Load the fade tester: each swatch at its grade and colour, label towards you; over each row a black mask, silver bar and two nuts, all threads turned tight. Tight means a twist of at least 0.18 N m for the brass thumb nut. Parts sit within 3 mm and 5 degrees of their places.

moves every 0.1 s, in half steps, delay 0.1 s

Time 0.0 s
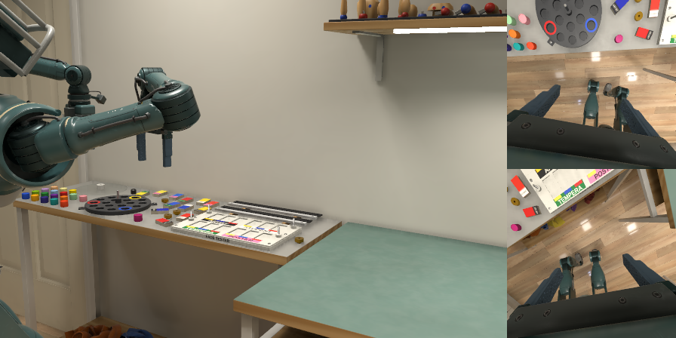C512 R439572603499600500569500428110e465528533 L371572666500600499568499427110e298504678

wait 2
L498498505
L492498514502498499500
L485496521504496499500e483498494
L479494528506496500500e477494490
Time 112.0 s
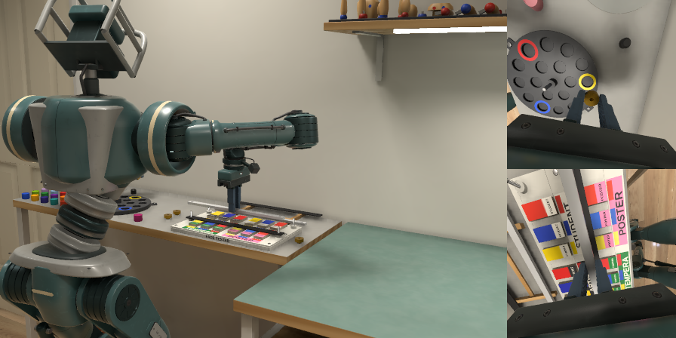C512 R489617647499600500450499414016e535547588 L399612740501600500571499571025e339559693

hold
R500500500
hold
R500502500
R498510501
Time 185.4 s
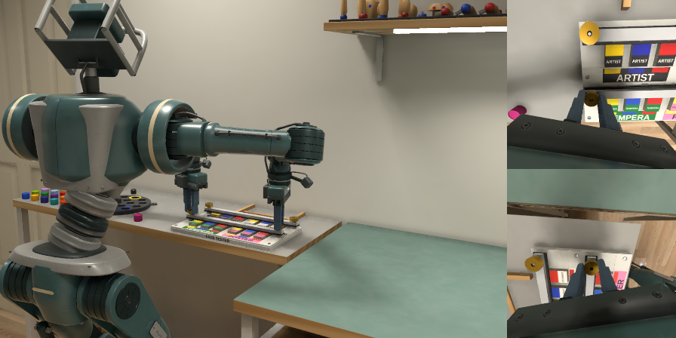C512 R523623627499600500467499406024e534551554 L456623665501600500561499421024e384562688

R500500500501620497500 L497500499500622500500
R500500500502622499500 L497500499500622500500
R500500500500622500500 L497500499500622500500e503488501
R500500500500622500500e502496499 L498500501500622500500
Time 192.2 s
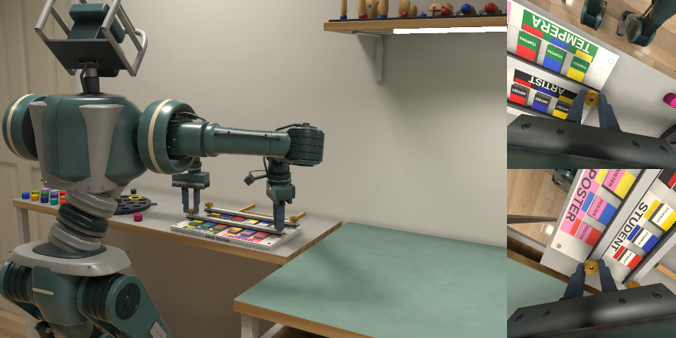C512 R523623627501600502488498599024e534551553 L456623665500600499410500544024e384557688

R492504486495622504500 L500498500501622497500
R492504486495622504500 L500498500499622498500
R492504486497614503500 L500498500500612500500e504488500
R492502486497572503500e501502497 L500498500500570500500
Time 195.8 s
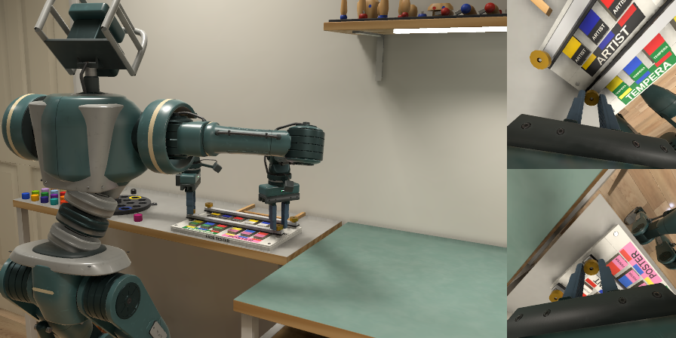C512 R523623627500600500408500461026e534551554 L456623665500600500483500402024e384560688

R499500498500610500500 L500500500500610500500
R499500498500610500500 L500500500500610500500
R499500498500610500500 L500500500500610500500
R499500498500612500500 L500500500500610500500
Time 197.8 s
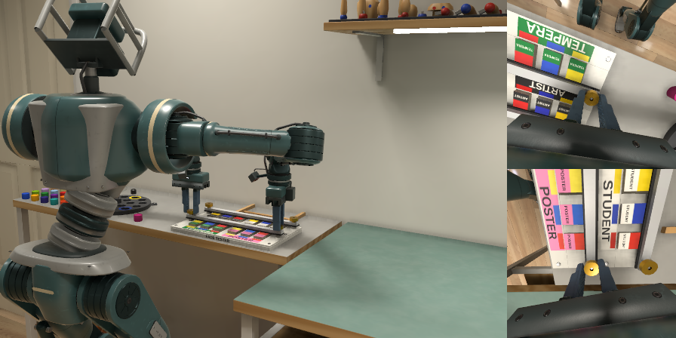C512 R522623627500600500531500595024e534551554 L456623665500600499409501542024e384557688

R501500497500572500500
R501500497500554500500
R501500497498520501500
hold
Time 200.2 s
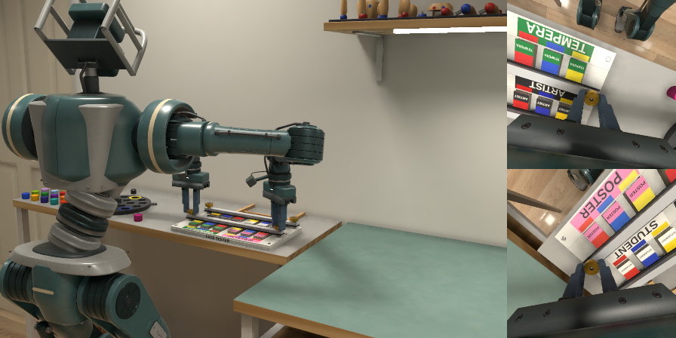C512 R523623626500600500451500587025e534551554 L456623665500600499409501542024e384557688

hold
hold
hold
hold
R500500500500538500500
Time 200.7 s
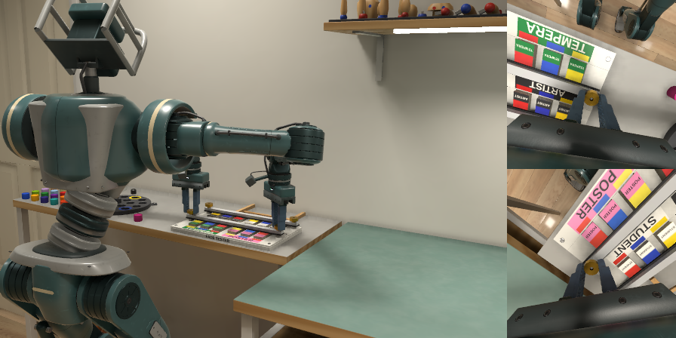C512 R523623626500600500457500590025e534551554 L456623665500600499409501542024e384557688

R500500500500568500500
R500500500500552500500
R500500500500520500500
hold
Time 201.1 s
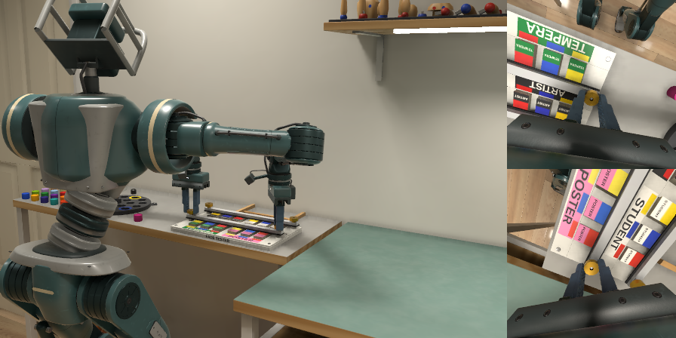C512 R523623627500600500487500599025e534551554 L456623665500600499409501542024e384557688

hold
R500500500500538500500
R500500500500568500500
R502500499500552500500
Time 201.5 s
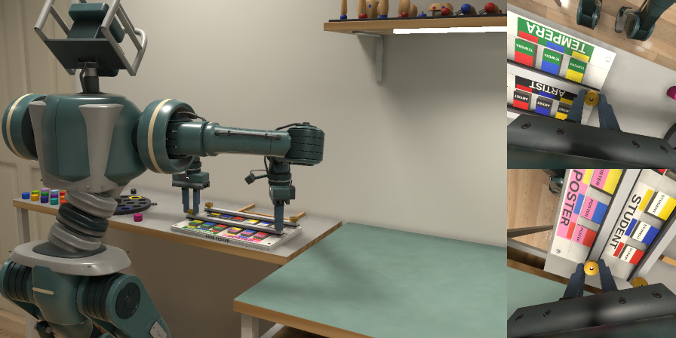C512 R523623627499600500499500600025e534551554 L456623665500600499409501542024e384557688

R502500499500520500500
hold
hold
R500500500500524500500 L500500500500524500500
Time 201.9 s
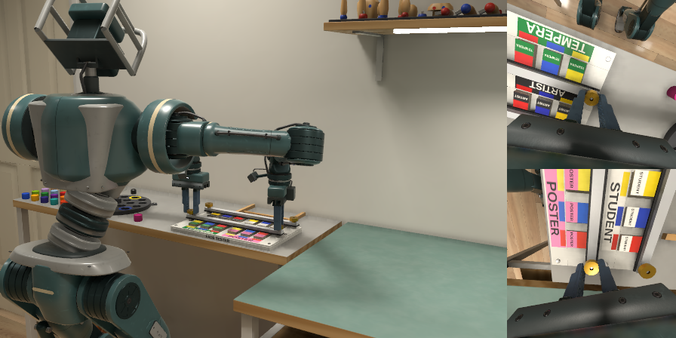C512 R523623627499600500522500598025e534551554 L456623665500600499409501542024e384557688

R500500500500544500500 L500500500500542500500
R502500499500532500500 L499500498500534500500
R502500499499512498510 L499500498500514500510
hold
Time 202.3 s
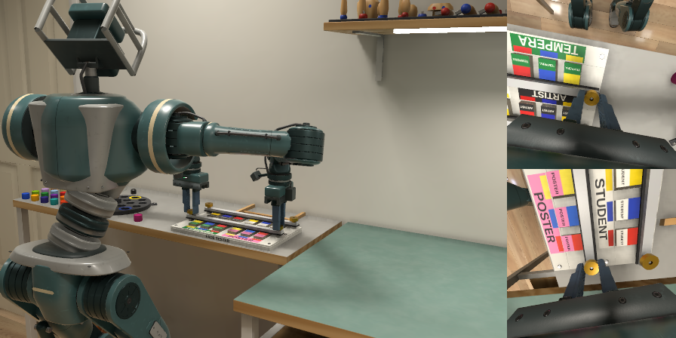C512 R523623627499600500541500591025e534551554 L456623665500600499419501558026e384557688

hold
hold
R498496501 L500496500e500492500
R497476499 L500476500e503478501
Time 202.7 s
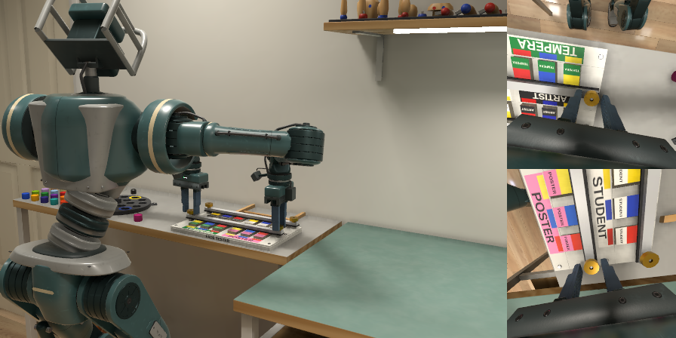C512 R523623626500600500542500591035e534551554 L456623664500600499420501560035e384557688

R499454498 L500452500
R508430493501500502500 L491428504
R519416484501500502540 L477414507500502500540
R539420463500500500540 L448420516500502500540
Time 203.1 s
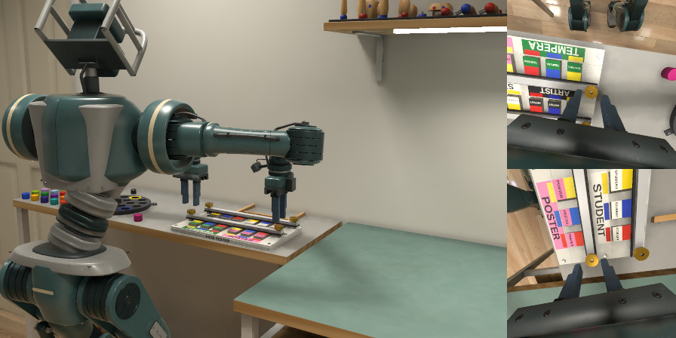C512 R523614626500600500542500591035e534550552 L455614665500600499420501560035e383551689

R558434445500500500540 L424434525500502500540
R566444438500500500540 L414442532500502500534
R562452444500500500540e481510456 L421450529e418468515
R548464458500500500537 L440464521e440476506
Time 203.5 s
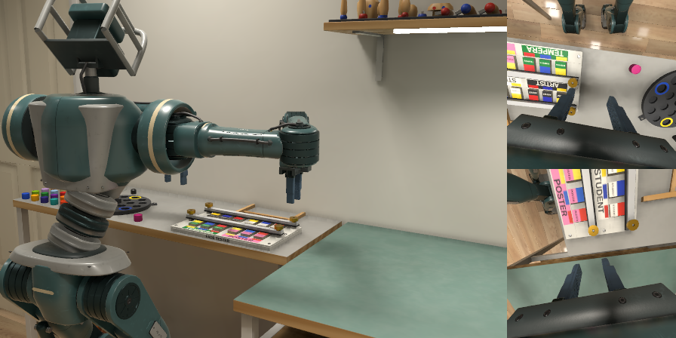C512 R534599616500600500542500591042e530549541 L441599670501600500421501561064e368544693

R530478473 L462478513501500502500
R515490488 L481490507
R505496496
L500500500
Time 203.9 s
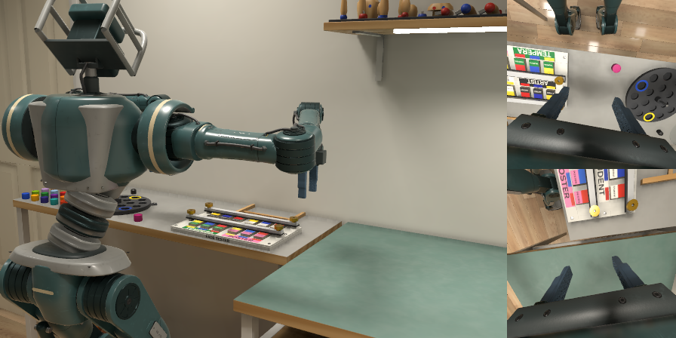C512 R542593609500600501542500591078e527551536 L432593673501600500421500561080e359540694

hold
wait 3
R499500503
hold
hold
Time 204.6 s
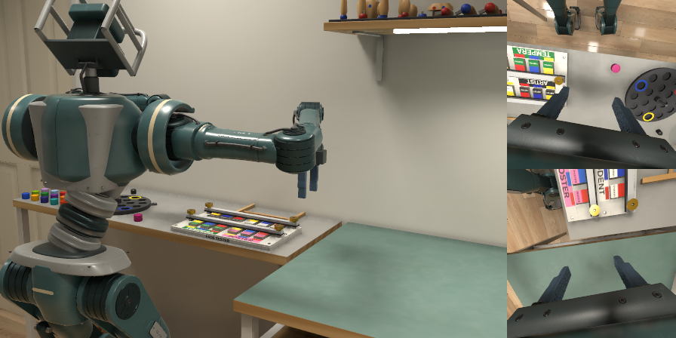C512 R542593610500600500542500591079e528551537 L432593673500600500421500561080e359540694

hold
R490512508500486500460 L519516493500484500460
R479526519500472500460 L540536487498464501460
R467542530498458501460 L563558480498442501460
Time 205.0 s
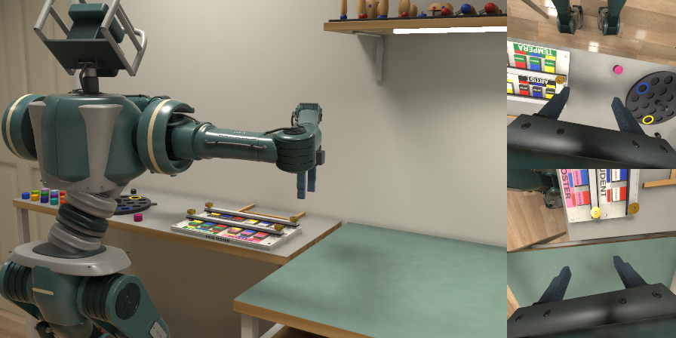C512 R540595611500600500536500593074e528551537 L434596672500600500416500555073e361541694

R456552541500444500466 L576572475499426498467
R445562547500434500500 L581576471499422498500
R444566550500430500500 L575572473499428498500e577532478
R449560546500436500500e512500530 L555556481499448498500e555526481
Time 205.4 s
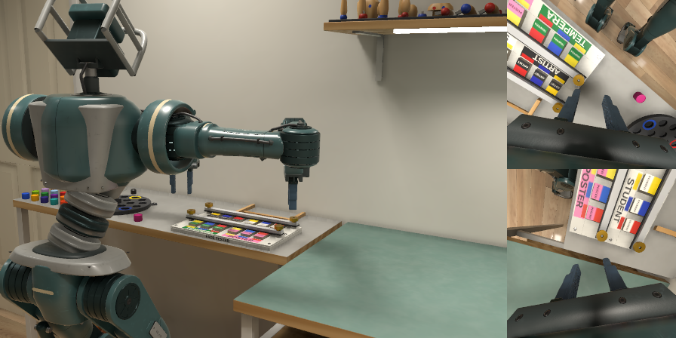C512 R530607619500600499494501600038e531550543 L450610666500600498400501506037e376548691

R459548538500448500500e515498544 L531540490500470500500
R475536523500468500500e510498531 L512532497500486500500
R489528511500486500500e504500516 L502532499502496499500
R499528503e502504506 L498530501
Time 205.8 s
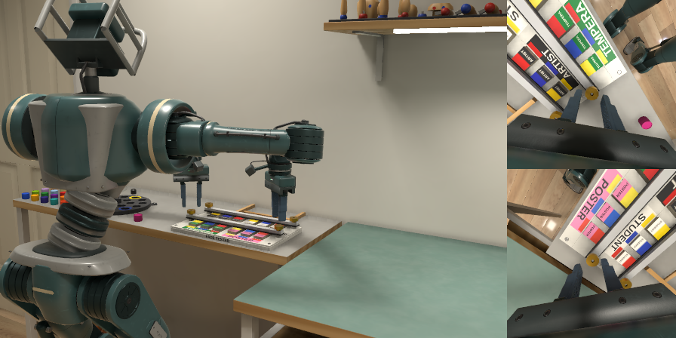C512 R523617626500600499462500593035e534550553 L456619664501600499401500485035e384553688

R501528502e502502506 L498522501
R501526502500500500500 L500512500
R501520502500500500465 L500504500500500500465
R500512500
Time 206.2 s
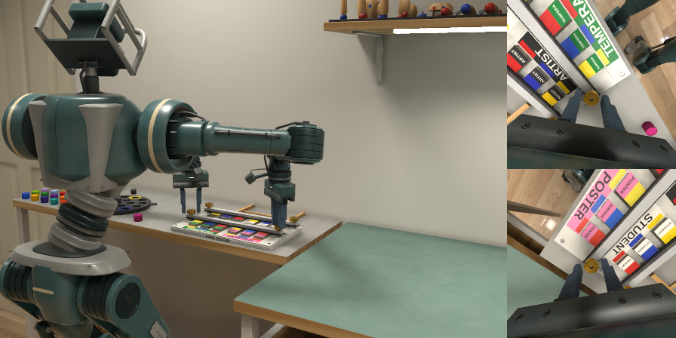C512 R523622627500600499461500592035e534550554 L456623664501600499401501485035e384555688

hold
hold
hold
hold
R500500500502522499500 L500500500500522500500
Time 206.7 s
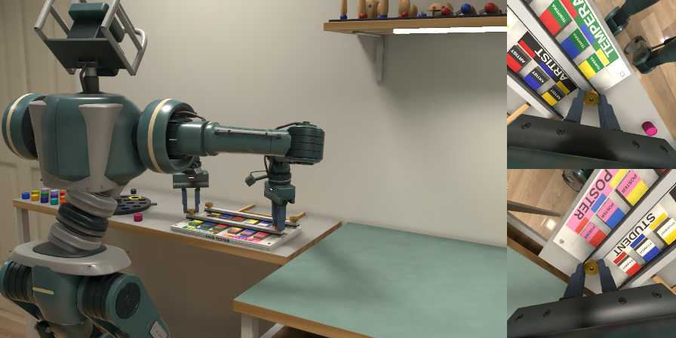C512 R523623626500600499461501592024e534551555 L456623664501600499401501485025e385555688

R500500500502548499500 L500500500500546500500
R500500500500570500500 L500500500500556500500
R500500500500584500500 L500500500500556500500
R500500500500590500500 L500500500500556500500
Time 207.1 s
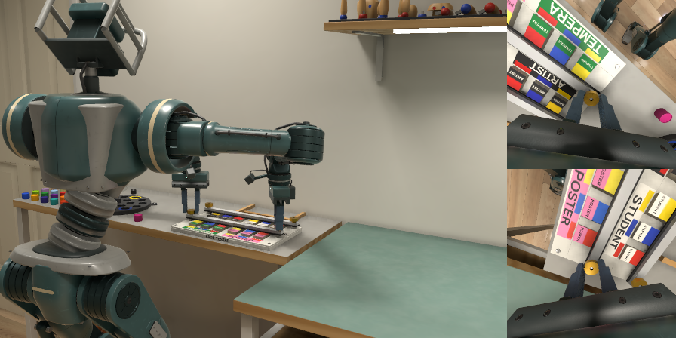C512 R523623627500600499498500600024e534551555 L456623664500600499401501516027e385555688

R500500500500586500500 L500500500500552500500
R500500500500556500500 L500500500500534500500
R500500500500522500500
hold
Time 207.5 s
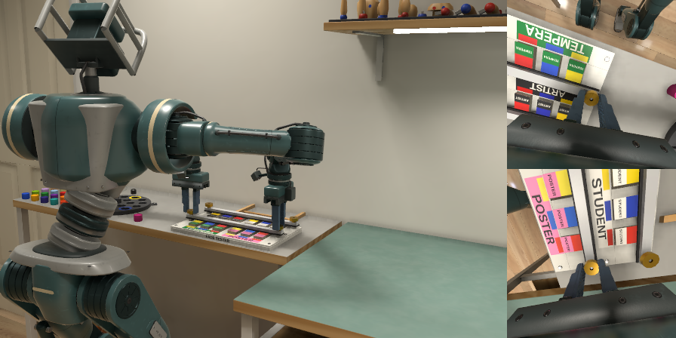C512 R523623627499600500544501590025e534551555 L456623664500600499411501545025e385555688

hold
R500500500500510500500 L500500500500518500500
R500500500500516500500 L500500500500532500500
R500500500500512500500 L502500499500526500500
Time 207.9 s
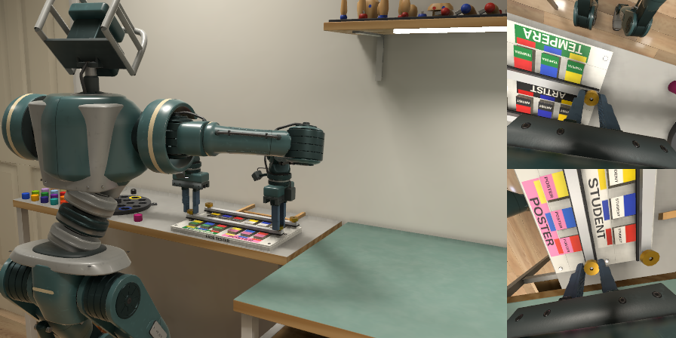C512 R523623627499600500548501588025e534551555 L456623665500600499414501552025e385555688

R500500500500506500500
hold
hold
R500500500500502500510 L500500500500502500510
hold
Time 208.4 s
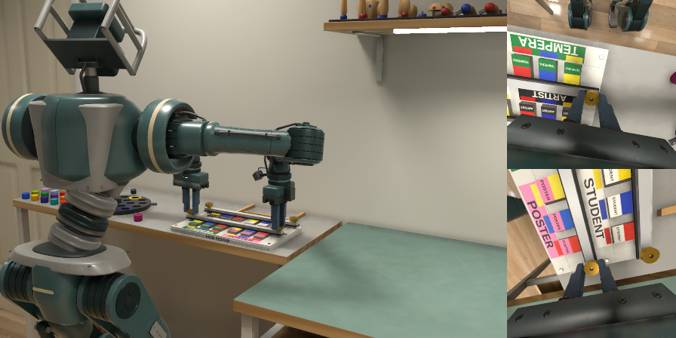C512 R523623627499600500551501586025e534551555 L456623665500600499418500558025e385555688

hold
hold
R500486500 L500486500e496486501
R500464500 L500464500e499474503
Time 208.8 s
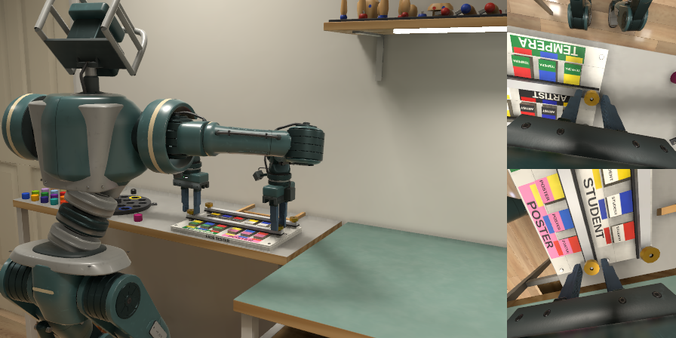C512 R523623627499600500552501585035e534551554 L456623664500600499419500558035e385555688

R505440496e496496484 L496438501e492464507
R512422487e497496488 L486420503e480458510
R528414474500500500540 L464414512500500500540
R550430452500500500540 L433428522500502500540
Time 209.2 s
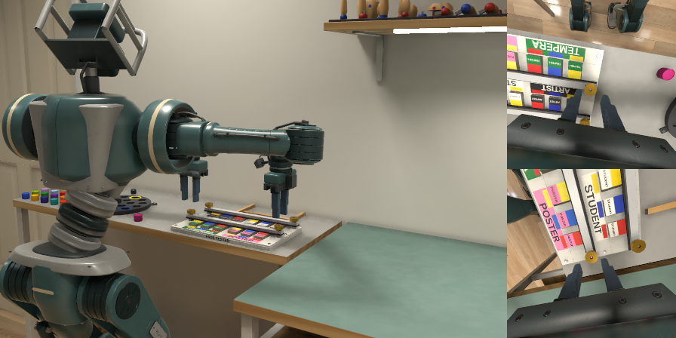C512 R524611626500600500552501585035e533550552 L455611665500600499419501558035e383548689

R565438440500500500540 L417438530500502500540
R565446440500498500532e478508449 L415446529500502500533
R556458450e483512462 L428456526e425472510
R538472466 L451470517e452480504
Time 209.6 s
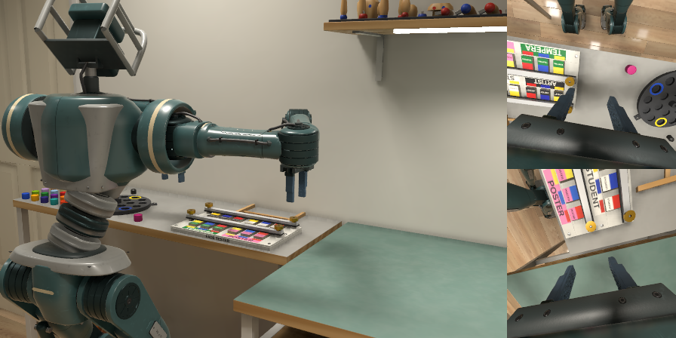C512 R536597615500600500551500586065e529550540 L439597671501600500419501559065e366541693

R522484480 L474484510
L489496504
hold
R500500500
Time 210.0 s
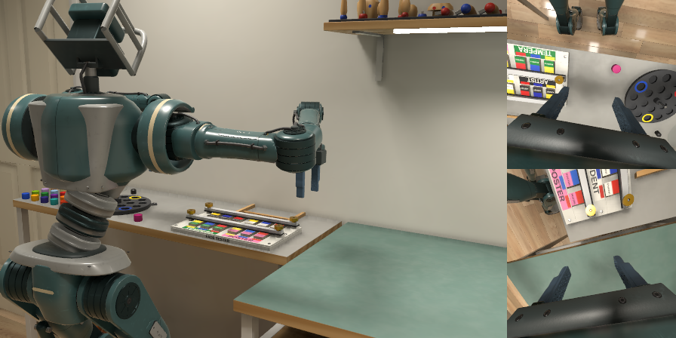C512 R542593610500600500551500586079e528551537 L432593673500600500420501559080e359539694

hold
hold
hold
hold
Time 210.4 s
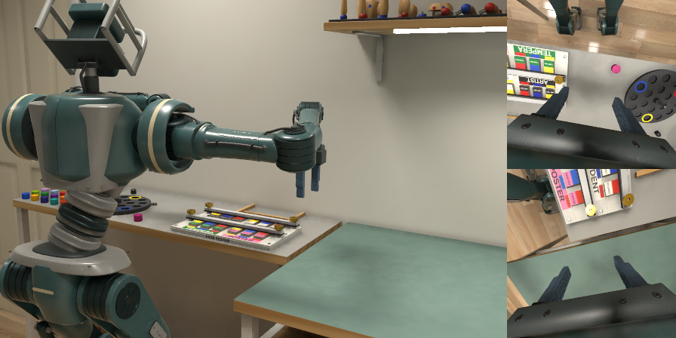C512 R542593610500600500551500586079e528551537 L432593673500600500419500559080e359539694

hold
hold
hold
hold
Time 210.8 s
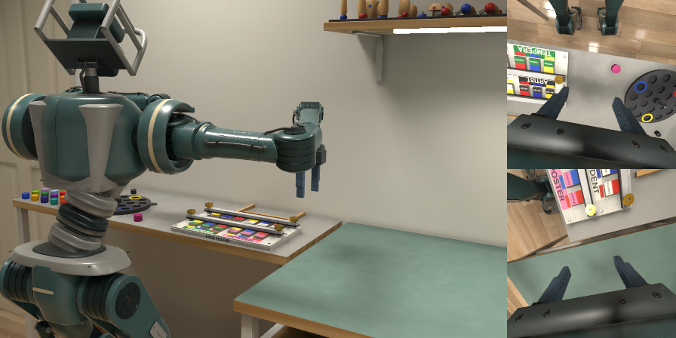C512 R542593610500600500551500586079e528551537 L432593673500600500419500559080e359539694

done
